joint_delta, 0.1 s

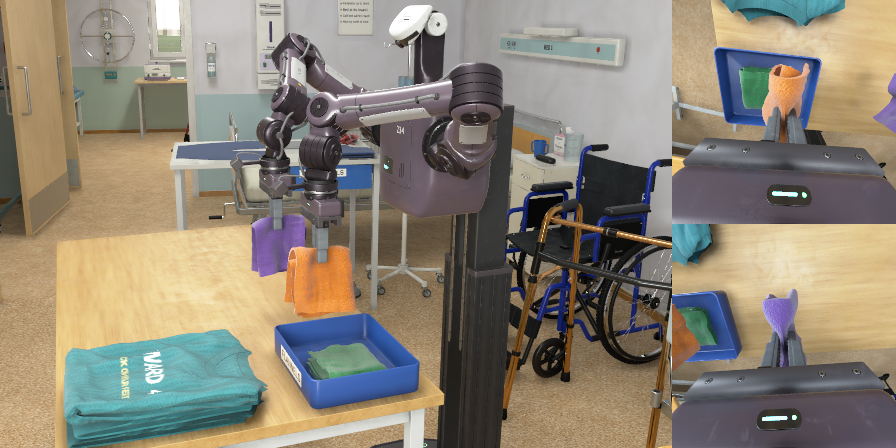R joints 129 6 -116 98 -63 35 1, 443 18 1076, 0 0 -100, 0 -100 0, 10. L joints 144 53 -137 117 -76 26 -36, 427 280 1077, 0 0 -100, 0 -100 0, 9. Torso joints 759. Base. Camera 890 1596 1530, -34 -90 -27, -94 35 0

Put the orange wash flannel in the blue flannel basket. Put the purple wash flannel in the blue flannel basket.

R500501499500501500497495 L499498501499500501499496 B491553500
